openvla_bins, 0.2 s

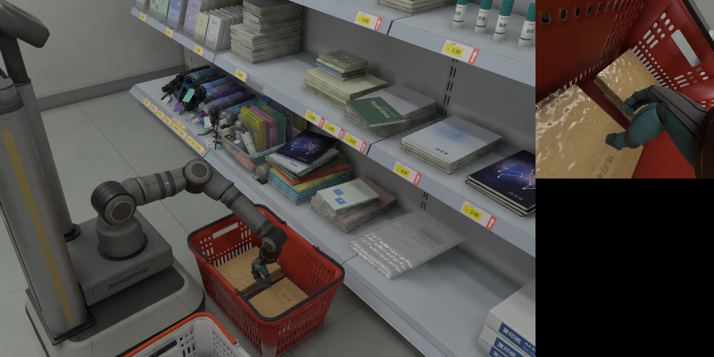R -14 349 1659, 19 92 33, -59 -16 79, 46, tips 13 10 104, 18 68 105, 3 69 105. Base. Camera 1378, 0 -83 -56

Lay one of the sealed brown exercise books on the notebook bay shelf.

131 142 139 124 128 124 146 128 128 128 128 128 128 128 128 128 128 128 128
